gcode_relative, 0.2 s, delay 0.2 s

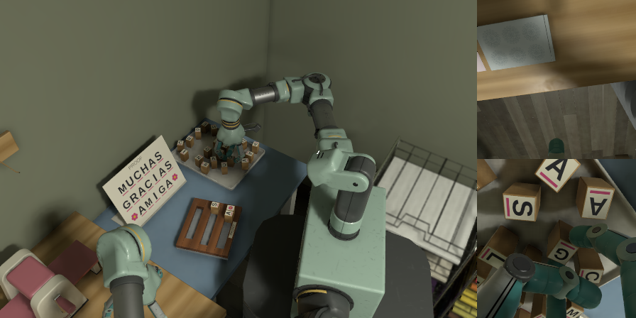R 388 -440 46, 0 0 -100, 8 100 0, 31, tips 0 27 106, 19 11 147, -19 10 147. L 411 226 248, 0 0 -100, 0 -100 0, 142, tips 0 82 147, 71 -41 147, -71 -41 147. Base. Camera 119 580 1161, 16 -66 -73, -97 -23 0

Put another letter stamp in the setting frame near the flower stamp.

T1 G91 G1 X0.0 Y0.0 Z0.0 A0.0 B0.0 C0.0 S14.1
T1 M100 (index) -3.6 -0.8 -1.4
T1 M100 (middle) 4.3 -0.6 -2.0
